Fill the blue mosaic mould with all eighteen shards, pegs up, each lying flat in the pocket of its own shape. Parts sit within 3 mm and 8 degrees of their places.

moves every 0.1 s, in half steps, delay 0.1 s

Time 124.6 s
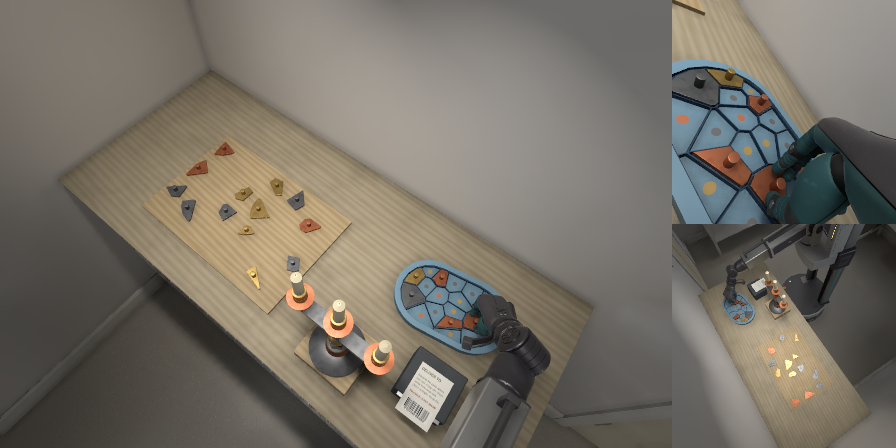C561 R585735317500600500512500599020t515529622i523564623m507565623r492530575l483531566e571680270

Rt500501500r499501502l500501502
R501498498l500501504
R500484500l500501502
R501466503r500500501l500501502
R499438508500502500500
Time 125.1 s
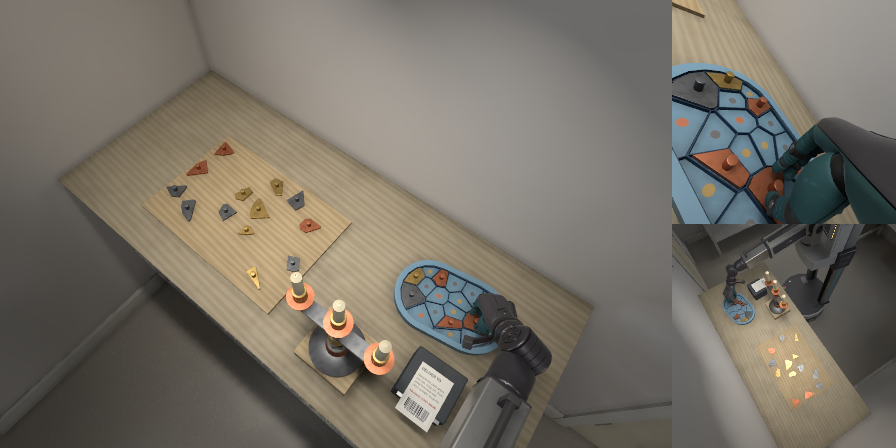C561 R585732317500600500512500599020t515530622i523564623m507565623r491531578l482532569e570679270

R497414516500506500500
R487404531500512500500l500500501
R480406544500516500500
R475404546500516500500
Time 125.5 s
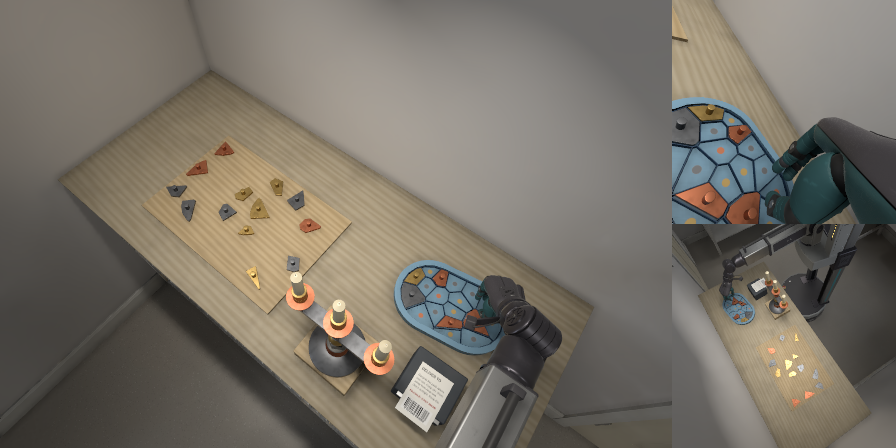C561 R584717321500600500517500599020t515530622i523564623m507565623r491531579l482533570e568665274

R471406545502516501500
R466404541502518501500r500500499
R464404536500518500500
R461406533500518500500
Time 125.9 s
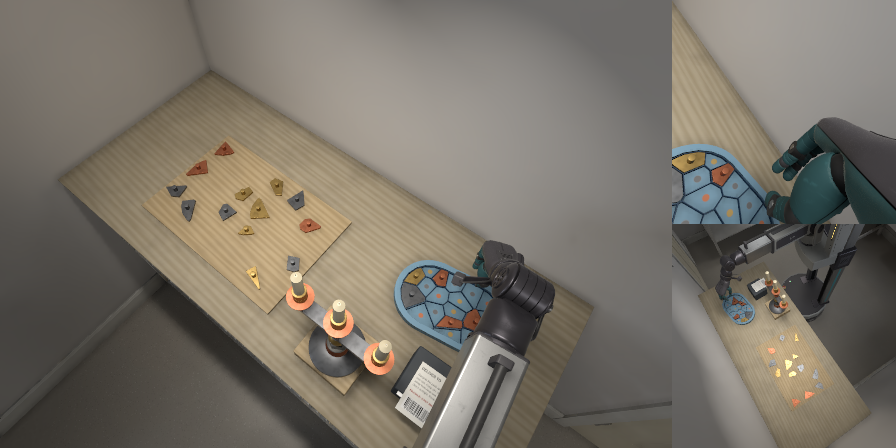C561 R577695331500600500530500595020t515530622i523564623m507565623r491531579l482532570e559647282

R456410533500520500500
R450412533500522500500
R441418534502524501500
R429432539502528501500
